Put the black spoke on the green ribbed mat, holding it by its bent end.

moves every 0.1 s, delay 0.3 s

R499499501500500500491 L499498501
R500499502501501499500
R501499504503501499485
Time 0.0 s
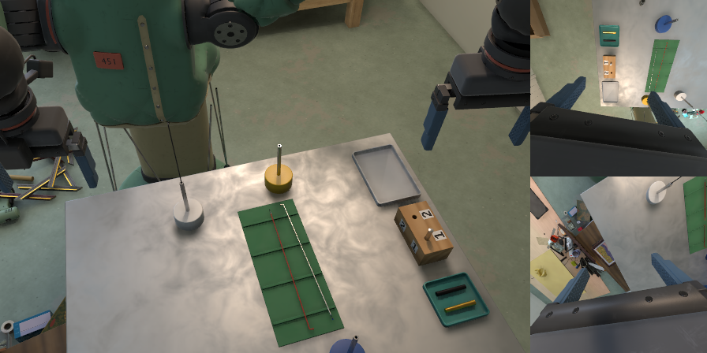C551 R424635350500600500600500507110e302597381 L569617354500600500400500493110e589580479

R504500507507503498500
R508502510511504496490
R511503512514506495500
R513503513516507494491 L498498501
R514503514517507494500e508517488
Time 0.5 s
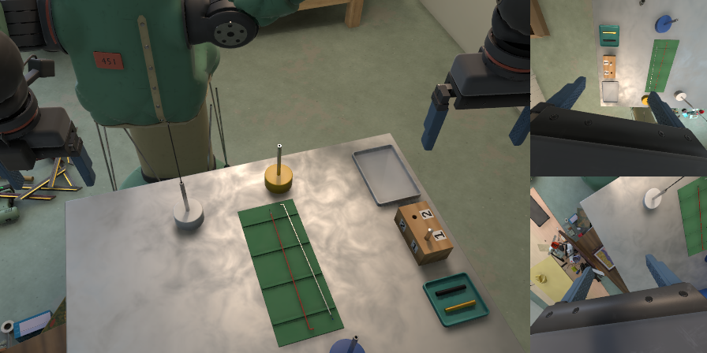C551 R425635352502600507600498503083e303598380 L569617354500600500400500493110e589580479

R513503514517506494491e507517489
R513502514517507494500
R513502514518507494490
R514503514518507494500
R514503513517507494491
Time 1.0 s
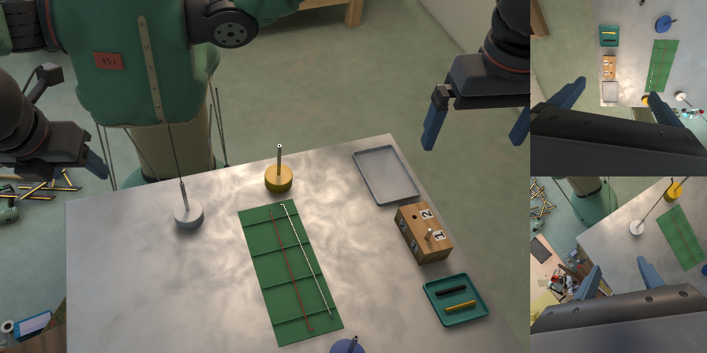C551 R433637359515593535599488489064e305605376 L569617354500600500400500493110e589580479

R513502512517507494500e503524490
R512501512517507494491e502524491
R512501512517507494500e502527491
R512501511517507493500e501528492
R512501510517507493500e502528492
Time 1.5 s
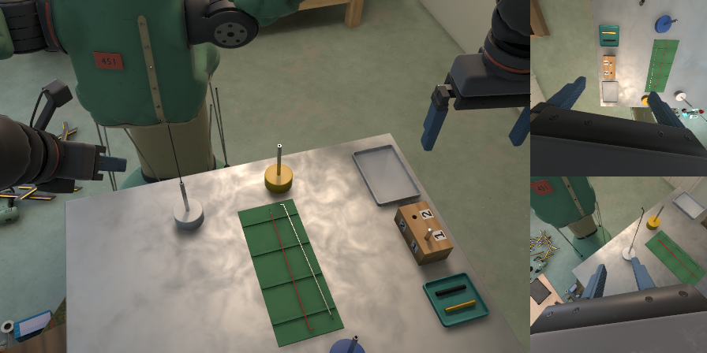C551 R441639365530575559595484472036e305616371 L569617354500600500400500493110e589580479

R511500510517507494500e500529493
R510500510518507494500e500532493
R510499509517507494500e500531494
R509499508517507494500e500530495
R509499507517507494500e499532496
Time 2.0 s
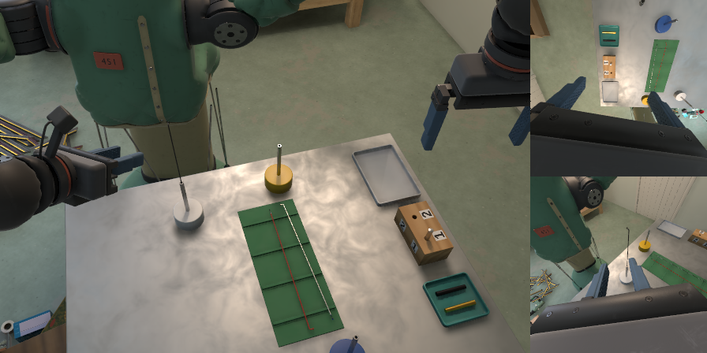C551 R448640370545550574588485455036e304629368 L569617354500600500400500493110e589580479

R508499507517507493500e498534497
R507498506517507493500
R506498505516506494500
R505498503514505495500
R503497502510504497500
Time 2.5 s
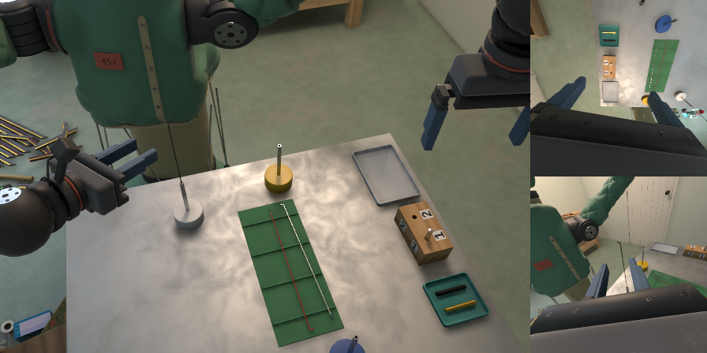C551 R453640374559520578580492441036e301644367 L569617354500600500400500493110e589580479

R501498503506503498500
hold
R499499501501500499500
hold
hold
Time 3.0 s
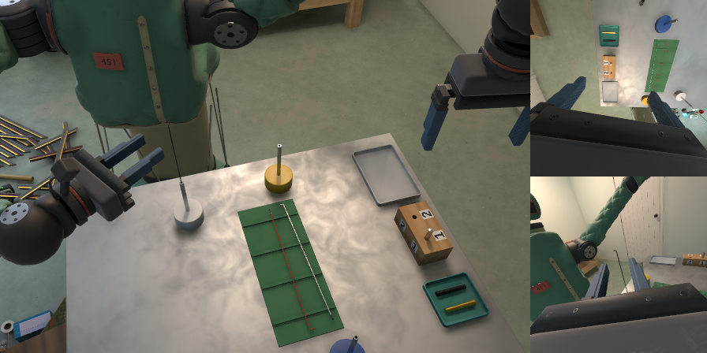C551 R456640375566501575575499434036e299656367 L569617354500600500400500493110e589580479

R499498501
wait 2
R498497502
R498497503
R498497502
hold
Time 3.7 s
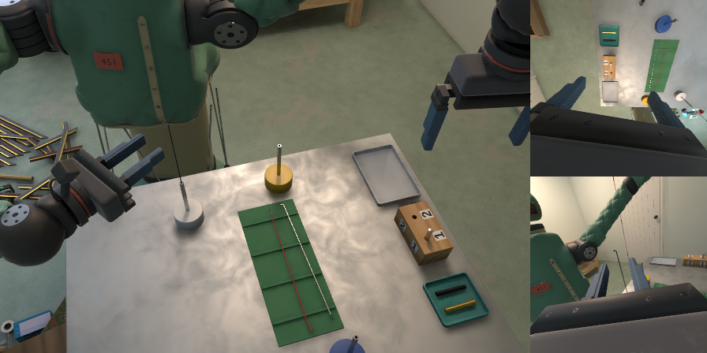C551 R456640375566500575575499434036e299657367 L569617354500600500400500493110e589580479

hold
R502500504
R505500508
R509500512e509499495
R511499515500501500490
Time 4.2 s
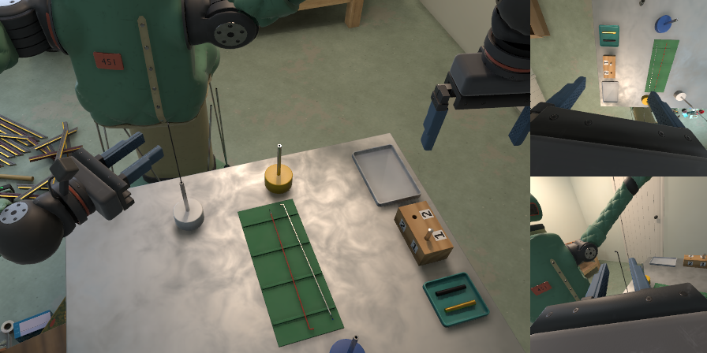C551 R455639375566500575575499434036e299656367 L569617354500600500400500493110e589580479

R510499515
R508500513501500500478
R505499508
R503499505
hold
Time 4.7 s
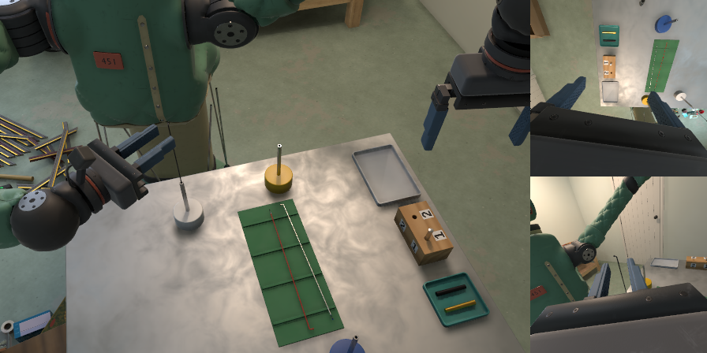C551 R460640381566500575575499434026e301655366 L569617354500600500400500493110e589580479

hold
R499498502499500500486
hold
hold
hold
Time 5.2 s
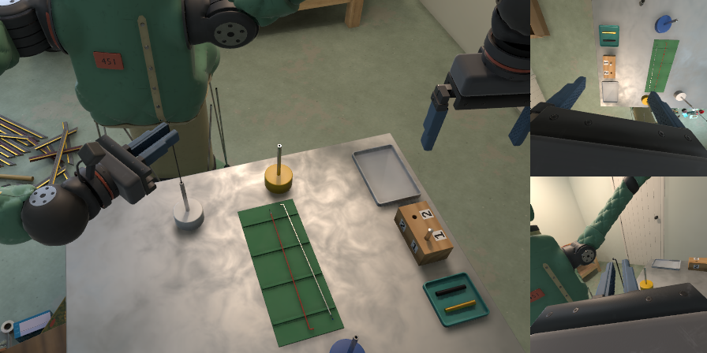C551 R462640383566500575575500434014e303656365 L569617354500600500400500493110e589580479

hold
hold
R498499501
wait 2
R499499501
hold
R499498501
R499494501
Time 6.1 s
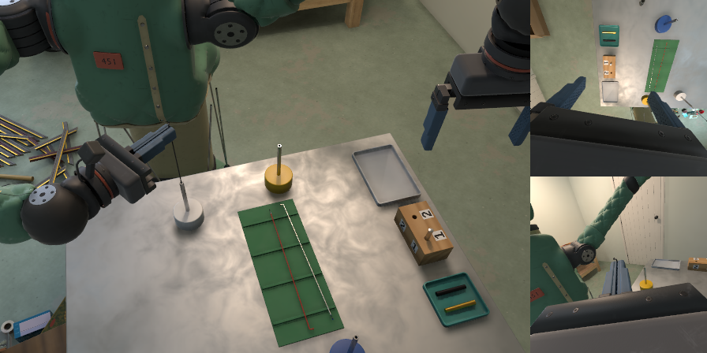C551 R462640383566500575575499434001e303656365 L569617354500600500400500493110e589580479

R499487501
R498475501e505490498
R498465501e506484498
R499457501e507480498
R499456501e506478499
R499454500e507477499
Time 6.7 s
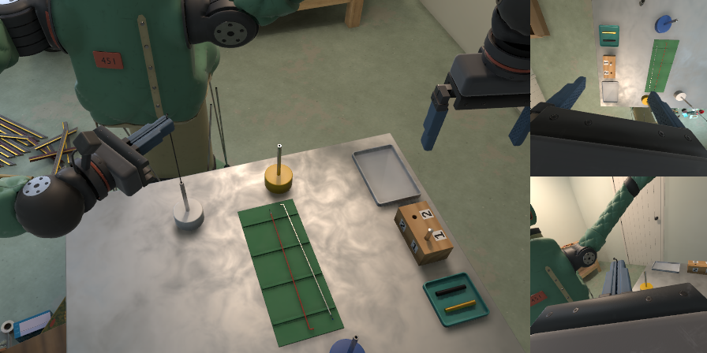C551 R462633383566500575575500434001e303653365 L569617354500600500400500493110e590579479

R499456501e507479499
R499465501e506485499
R499477501
R499488501
hold
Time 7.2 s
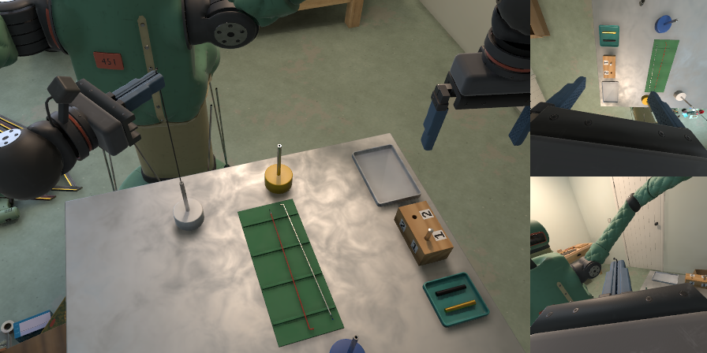C551 R462610383566501575575500434001e305640365 L569617354500600500400500493110e589580479

R498498501
hold
hold
R500499502498499500500
R502500502496498501500
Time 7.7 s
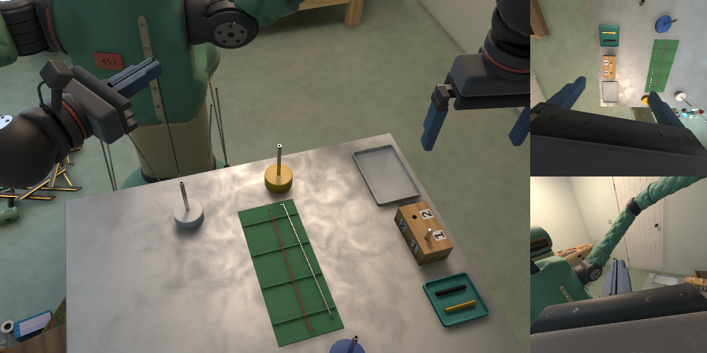C551 R462606382566500575575500434001e306637365 L569617354500600500400500493110e589580479

R505502502492496502500
R507504503488494502500
R509507504485493503500
R510510504483492504500e526477496
R511513503483492504500e528477496
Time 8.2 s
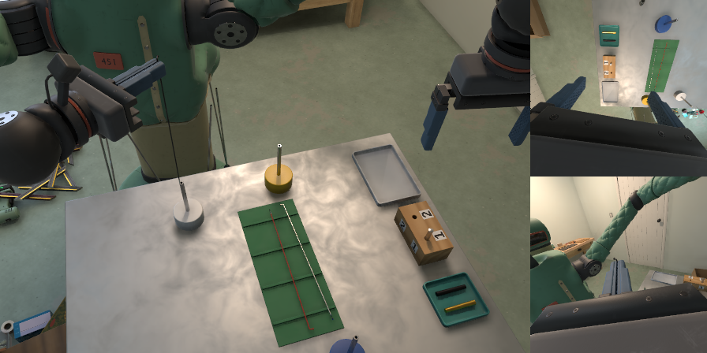C551 R464607383563508578578496438001e309634365 L569617354500600500400500493110e589580479

R511515503483492503500e528480496
R511517503483492504500
R511518502483492504500
R512521502483492504500
R512522502483492504500
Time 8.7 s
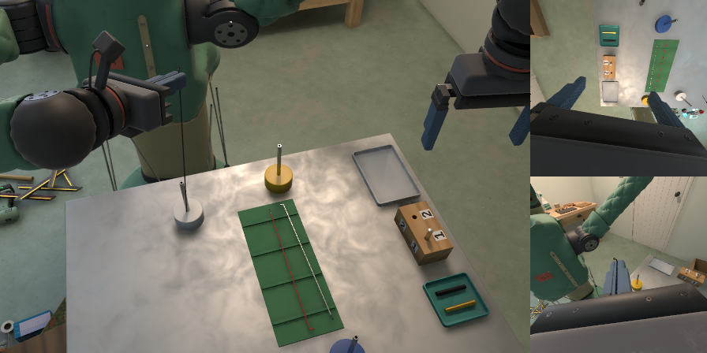C551 R470614384550535579587484453001e320623363 L569617354500600500400500493110e589580479

R512524502483492503500e529483500
R512524502483492503500e529485500
R512526501483492504500e529487500
R512527501483492504500e529488500
R511528500483492504500e527489501
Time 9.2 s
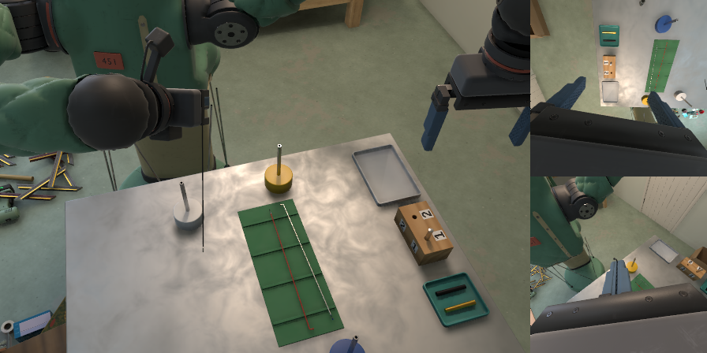C551 R477627384535561571594479472001e333613363 L569617354500600500400500493110e589580479

R510528500483492503500e526488502
R510529500483492503500
R510530499483492504500
R510530499483492504500
R509530499483492503500
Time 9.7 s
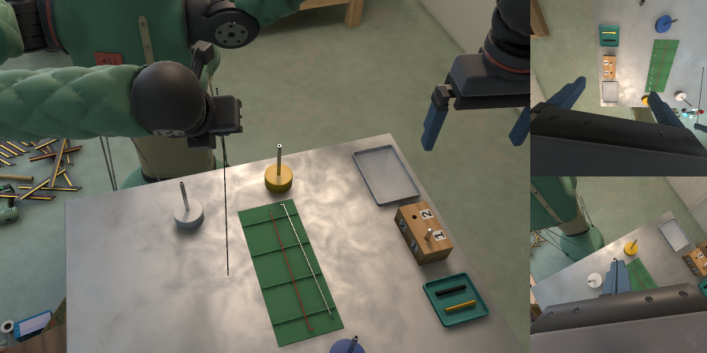C551 R484642384520582553598480493001e346605364 L569617354500600500400500493110e589580479

R508531499483492503500e526489505
R508531499483492503500
R508531499483492503500
R507534499483493504500
R507538498485494503500e528497503
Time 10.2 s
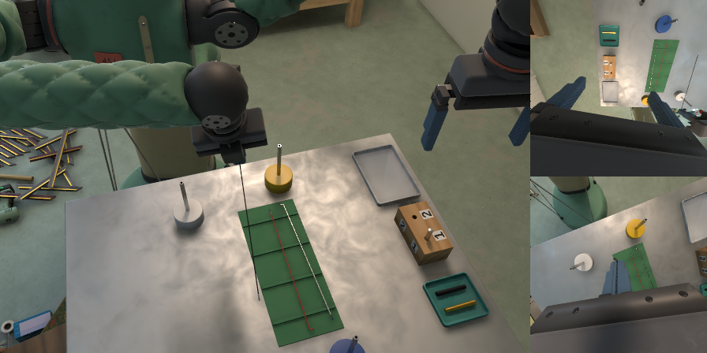C551 R490660383508596527598488513001e358599366 L569617354500600500400500493110e589579479

R506540499488495502500e526503501
R504537500493496501500e521510497
R502530500497498500500e515513495
R500520501e511512495
R499511502499500500500e508511496
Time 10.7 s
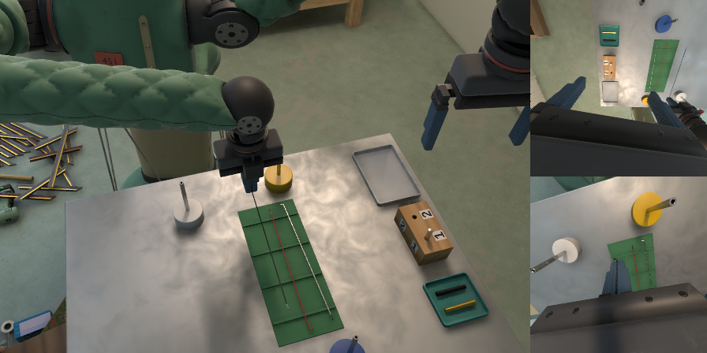C551 R494680382500600503596499526001e370595369 L569617354500600500400500493110e589579478

R499504502e506508497
Re505506498
hold
hold
R499498500
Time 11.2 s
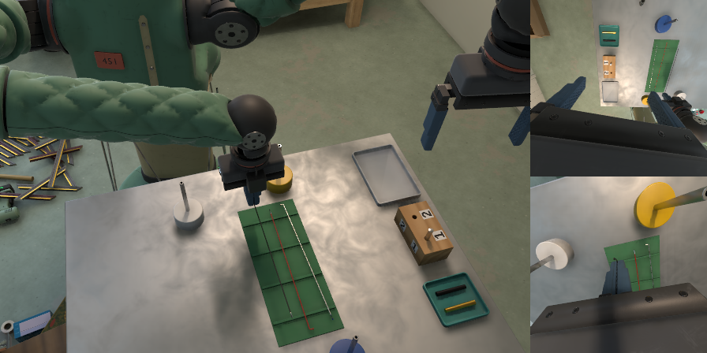C551 R494689382500600501596500528001e373598368 L569617354500600500400500493110e589579478

hold
R499498500
hold
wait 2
R499503500
R499508500
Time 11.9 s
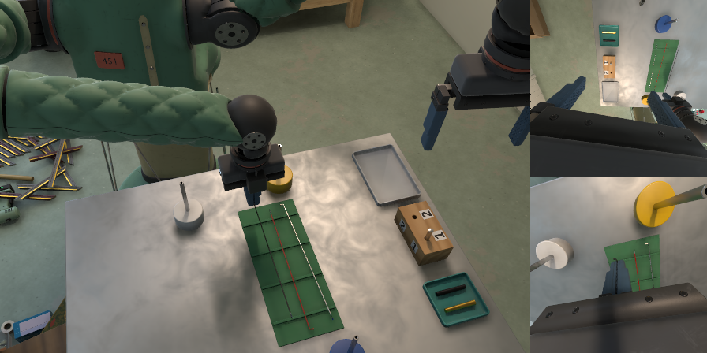C551 R494688381500600501596500527001e373598368 L569617354500600500400500493110e589579478

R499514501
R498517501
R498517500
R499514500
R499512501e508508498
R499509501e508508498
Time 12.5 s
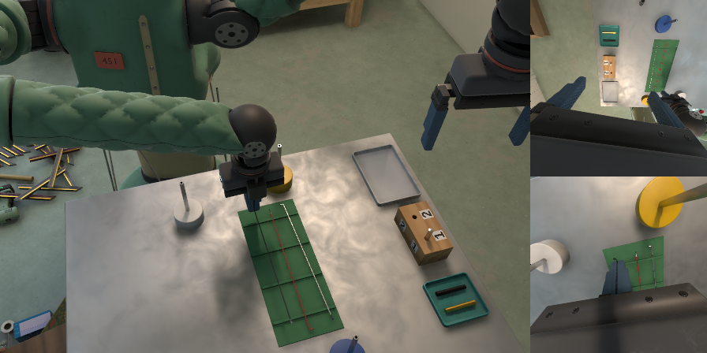C551 R494694381500600501596500528001e374601366 L569617354500600500400500493110e589579478

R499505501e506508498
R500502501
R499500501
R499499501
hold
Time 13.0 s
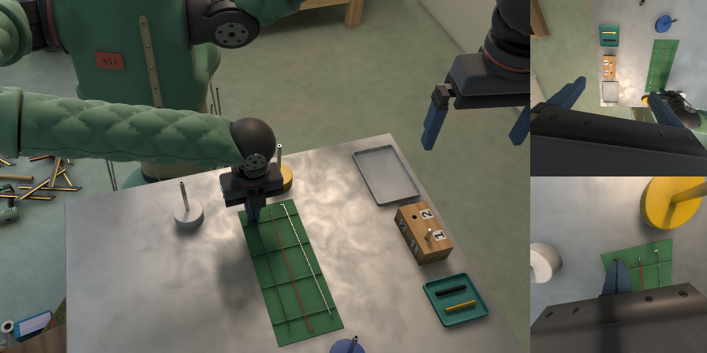C551 R494701381500600501596500527001e375604365 L569617354500600500400500493110e589579478

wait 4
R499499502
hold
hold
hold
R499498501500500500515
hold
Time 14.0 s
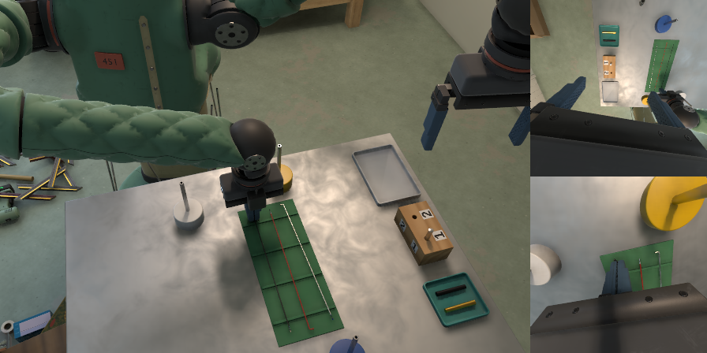C551 R494701381500600501596500527001e376604365 L569617354500600500400500493110e589579478

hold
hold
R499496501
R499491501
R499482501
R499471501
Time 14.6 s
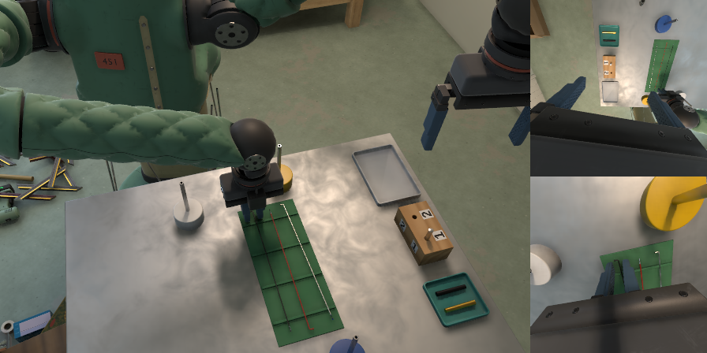C551 R494701381500600501596500527016e376604365 L569617354500600500400500493110e589579478

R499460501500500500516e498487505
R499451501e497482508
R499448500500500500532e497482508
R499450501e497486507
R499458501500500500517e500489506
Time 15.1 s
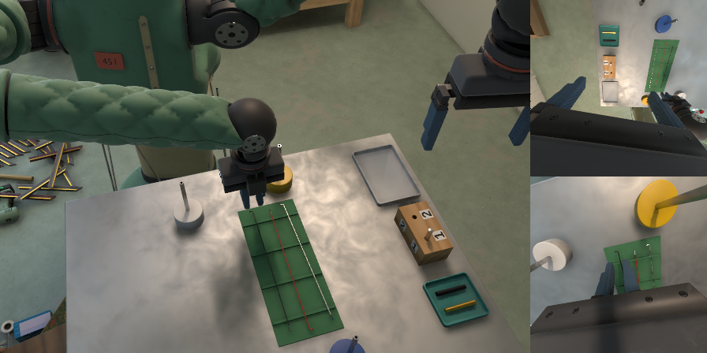C551 R494687381500600501596500528016e373599367 L569617354500600500400500493110e589579479

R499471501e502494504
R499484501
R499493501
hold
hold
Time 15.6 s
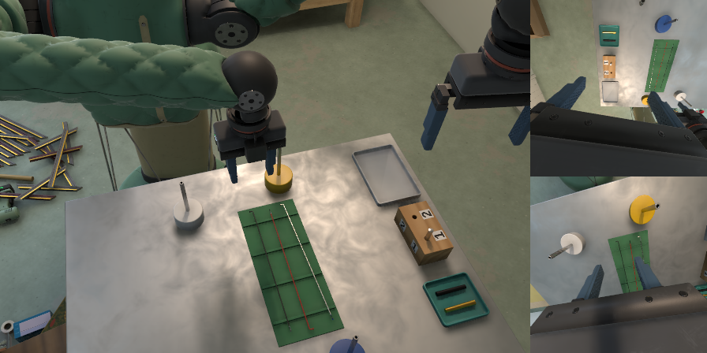C551 R494667381500600501596500528056e370589372 L569617354500600500400500493110e589579478

hold
hold
hold
hold
hold
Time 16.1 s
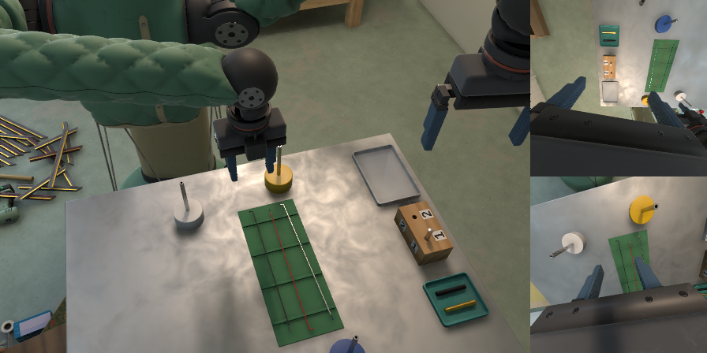C551 R494666381500600501596500528056e370589372 L569617354500600500400500493110e589579478

hold
hold
hold
hold
hold
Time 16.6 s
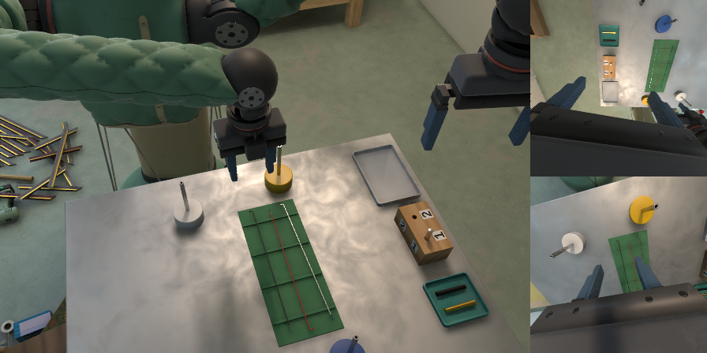C551 R494666381500600501596500528056e370589372 L569617354500600500400500493110e589579478

done
